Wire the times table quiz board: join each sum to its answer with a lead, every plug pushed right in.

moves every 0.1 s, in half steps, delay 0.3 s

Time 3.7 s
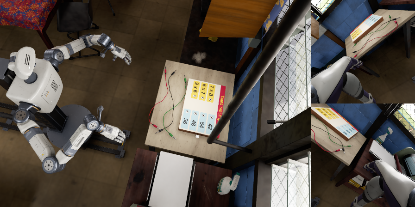C566 R445860356500600500597500478096t515488623i521606624m504606625r487607622l472604602e366843307 L445874499500600500403500522096t515512623i521394624m504394625r487393622l472396602e375879548

hold
B503500500
B511500502
B523500504
B535500505
B545500507
B553499508
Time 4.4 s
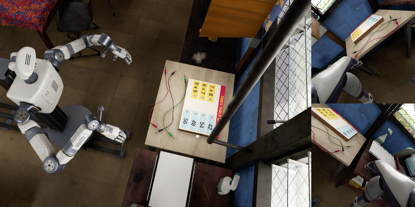C566 R447859356500600500598500478096t515488623i521606624m504606625r487607622l472604602e368843307 L447874499501600500402501522096t515512623i521394624m504394625r487393622l472396602e376879548

B560499509
B565499510
B568498511
B569497511
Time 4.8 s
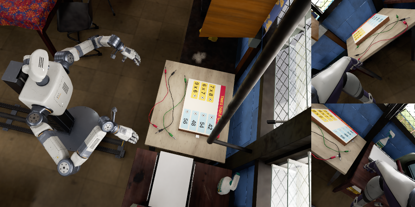C566 R468860355500600500598500480096t515488623i521606624m504606625r487607622l472604602e388843304 L465874497500600500402500520096t515512623i521394624m504394625r487393622l472396602e391879545

B568497510
B565497510
B559497509
B552497508
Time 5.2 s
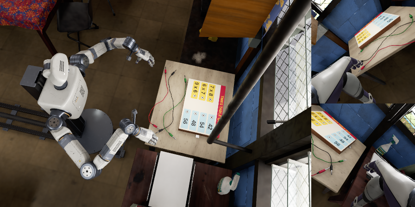C566 R499860353500600500599500483096t515488623i521606624m504606625r487607622l472604602e419843300 L491874495500600500401500517096t515512623i521394624m504394625r487393622l472396602e415879540

B543497507
B532497505
B522498503
hold
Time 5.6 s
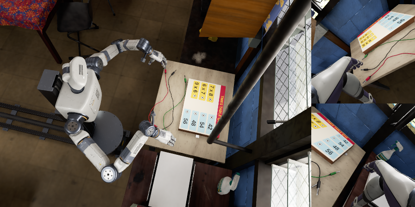C566 R524860351500600500599500486096t515488623i521606624m504606625r487607622l472604602e447843296 L513874493500600500401500514096t515512623i521394624m504394625r487393622l472396602e437878537

hold
hold
hold
hold
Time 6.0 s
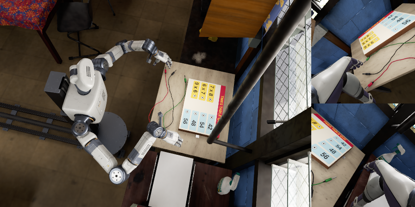C566 R532860350500600500599500486096t515488623i521606624m504606625r487607622l472604602e458843294 L520874492500600500401500514096t515512623i521394624m504394625r487393622l472396602e445878535

hold
hold
hold
hold
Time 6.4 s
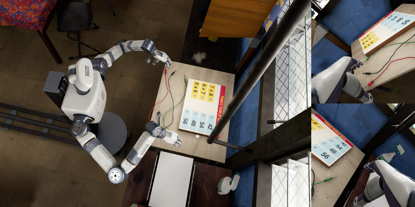C566 R531860350500600500599500486096t515488623i521606624m504606625r487607622l472604602e457843294 L519874492500600500401500514096t515512623i521394624m504394625r487393622l472396602e445878535

Li499500500m500504500
Li498500500m500524497r500516501l500505502
Li496500500m501550480r500543492l502529507
Li495500500m502555456r502562465l506558491
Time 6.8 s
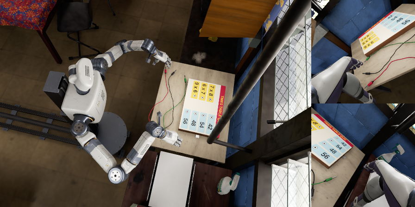C566 R531860350500600500599500486096t515488623i521606624m504606625r487607622l472604602e457843294 L519874492500600500401500514096t515512623i521394624m504394625r487393622l472396602e445878535

Lm502534457r503548448l507558463
Lm501512474l505532455
Lm500503492r501503480l501507470
Lm500501495r500500495l500500490
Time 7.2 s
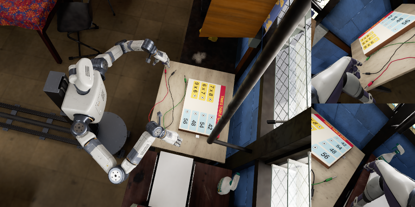C566 R531860350500600500599500486096t515488623i521606624m504606625r487607622l472604602e457843294 L519874492500600500401500514074t515512623i516395624m505451594r488450601l475443603e445879535

Lt500497501i500503501r500499496l500500494
R489498494 L512508500498498500500t500488501i500512501
R474496486 L530518501498496500500t500489501i500512501
R453492476500502500500 L553532501496494501500t500489500i500511497r500500499
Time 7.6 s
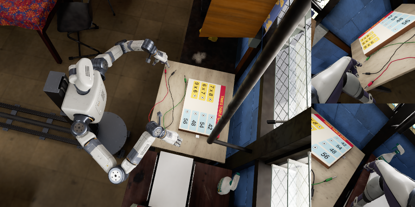C566 R531860350500600500599500486096t515488623i521606624m504606625r487607622l472604602e457843294 L519874492500600500401500514071t515512623i515396624m506457576r490460569l479462563e445879535

R438488467500504500500 L568540503494492501500t500491496i500510489
R424484459 L585550502492490501500t500489489i501512482
R414482453500504502500 L593556503490488498500t501488483i501510485
R409482452500504502500 L597560502490488498500t501490486i501509493
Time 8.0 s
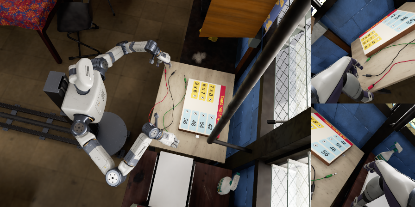C566 R525859347500600500599500486096t515488623i521606624m504606625r487607622l472604602e454843291 L526878492499600498401500511050t515499624i515412624m506456575r490460566l478461559e447880533

R405482452 L599560502490488498500t501488492i501510499
R407482452500504500500 L595560504492488499500t500489497i501512500
R407482452 L591560503492490499500t501488499i501505500
R407482450500504502500 L579562503492490499500i501505500
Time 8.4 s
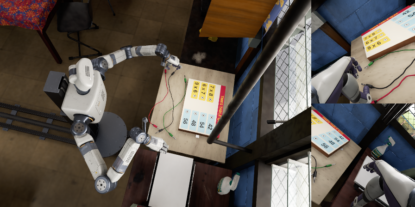C566 R508855338500600500598500483096t515488623i521606624m504606625r487607622l472604602e441842282 L544890493499600491400500503028t517484608i517426608m506456575r490460566l478461559e454884527

R407482452502504502500 L562562502494492499500
R407482452502504502500 L542562501496492499500t500499500i500501499
R407482452500504502500 L528556501496494497500t500500498i501507497m500500498r500500498l501500499
R414482455 L516546501t500498500i500501500m500500499r499500500l501500500
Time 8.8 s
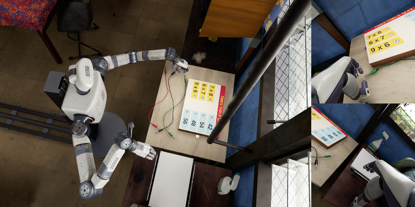C566 R489852328500600500598500480096t515488623i521606624m504606625r487607622l472604602e422840274 L561902493500599485400499496010t517471606i518435608m506456575r490460566l478461559e462886517

R423484461500504500500 L510536502t500497499i500505499m500500499r500500499
R440488468 L506520501500498500500t500500501i499498501m500500501r500500501l500500501
R455492476 L502508500t500500501
R474496486
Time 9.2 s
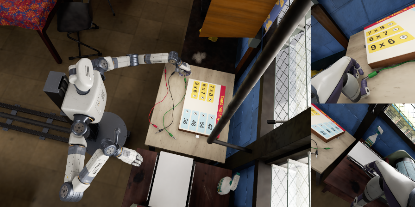C566 R471848319500600500598500478096t515488623i521606624m504606625r487607622l472604602e398836270 L567912493501599483400500493007t518469606i518439607m506456573r490460566l479461559e464889513

R491498494
hold
hold
R500500500
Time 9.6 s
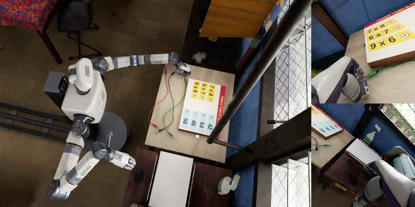C566 R463847315500600500597500477096t515488623i521606624m504606625r487607622l472604602e382834272 L567914493501598483400500493007t517469607i518438607m506456574r490460566l479461560e464889512

L500502500
L504508501
L508514501500502500500
L510520502
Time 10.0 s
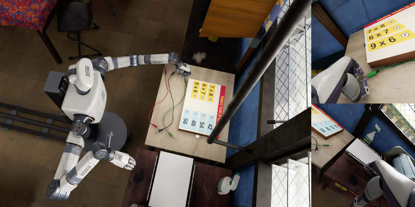C566 R463846315500600500597500477096t515488623i521606624m504606625r487607622l472604602e382834272 L567914493501599483400500493007t517469607i518438607m506456574r490460566l479461560e464889512

L508522499500502500500
L504524499
L502520500
L500516500
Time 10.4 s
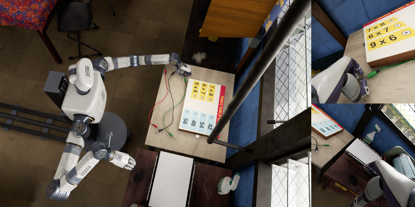C566 R463846315500600500597500477096t515488623i521606624m504606625r487607622l472604602e382834272 L569917494501598483400500493007t517469607i518438607m506456574r490460566l479461560e465890511

L500512500
hold
hold
hold
